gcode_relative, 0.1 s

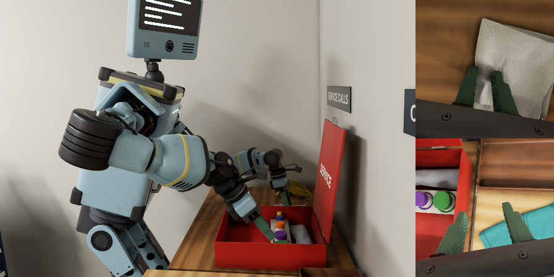R 402 -397 918, 58 8 -81, 10 -99 -2, 49. L 573 133 777, 24 -11 -96, -36 -93 2, 22. Base. Camera 286 -1179 1285, -2 99 -16, 100 1 -6

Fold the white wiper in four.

T2 G91 G1 X-0.5 Y-1.1 Z0.2 A0.2 B-0.1 C-0.1 S12.1
